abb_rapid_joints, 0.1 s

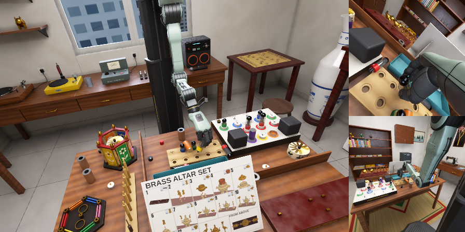R joints 27 7 98 9 -66 -14, 595 -201 118, 6 -3 -100, 97 -23 6, 32, tips 20 28 148, 31 77 150, 8 81 150, -13 51 68. Torso joints 718. Base. Camera 1174 -711 818, -71 42 -56, 56 82 -10
MoveAbsJ [27.0,7.1,98.0,9.3,-65.6,-14.4], vmax, fine, tool0;
g_MoveTo 31.5;
Set_thumb [19.6,28.3,148.5];
Set_index [31.3,77.3,150.2];
Set_middle [8.0,80.6,150.1];
Set_ring [-13.3,51.3,68.1];
Set_torso [717.9];
Set_base [0.0,0.0,0.0];

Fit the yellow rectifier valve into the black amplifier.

MoveAbsJ [30.7,9.3,94.8,18.6,-67.9,-15.3], vmax, fine, tool0;
g_MoveTo 16.9;
Set_thumb [21.6,46.7,144.3];
Set_index [29.8,67.8,147.6];
Set_middle [7.6,72.4,147.0];
Set_ring [-13.3,50.9,68.0];
Set_base [0.1,0.0,0.0];
